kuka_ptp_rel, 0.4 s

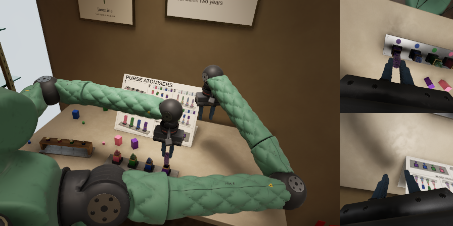R joints -24 82 45 115 92 -112 20, 529 -665 1032, 0 0 -100, 0 100 0, 40. L joints 96 -22 -86 95 -85 91 -86, 362 -463 973, 0 0 -100, 41 91 0, 18. Torso joints 564. Base. Camera -342 -317 1638, 82 -17 -54, -16 -99 6

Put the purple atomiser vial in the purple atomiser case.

L: PTP_REL {A1 -1.18, A2 -0.19, A3 -1.86, A4 0.24, A5 -1.16, A6 -1.30, A7 -0.26}
L: GRIP(8.5)
